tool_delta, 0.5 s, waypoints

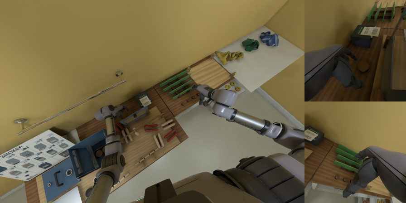R 306 645 289, 0 100 0, -33 0 94, 96, tips 15 -12 123, 26 105 124, 5 106 125, -16 106 122, -40 102 103. L -237 855 218, 30 92 -24, -25 -17 -95, 45, tips 15 -5 125, 24 -87 126, 5 -43 74, -11 -40 66, -27 -38 60. Base. Camera 935, 0 93 36, 100 0 0

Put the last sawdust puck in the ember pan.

R500500500 L514476489510502518501t500500500i500500500m500501500r500500500l500501499
